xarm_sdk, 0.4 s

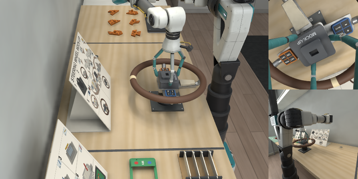R 290 82 140, 0 0 -100, 88 47 0, 91, tips 0 -52 199, 43 25 198, -47 28 199. Base. Camera 568 1324 957, -8 -81 -58, -100 8 2
arm.set_servo_cartesian([290.2, 81.9, 140.0, 180.0, 0.0, 118.2])
arm.set_gripper_position(444)
arm.move_thumb(0.0, -51.9, 198.7)
arm.move_index(43.2, 25.3, 198.4)
arm.move_middle(-46.5, 27.9, 199.1)
base.move(0.0, 0.0, 0.0)

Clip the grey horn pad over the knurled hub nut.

arm.set_servo_cartesian([291.1, 80.7, 141.9, 180.1, 0.2, 118.3])
arm.set_gripper_position(432)
arm.move_thumb(0.0, -52.9, 198.7)
arm.move_index(44.0, 25.3, 199.0)
arm.move_middle(-47.0, 28.0, 199.7)
base.move(0.2, -0.2, 0.0)
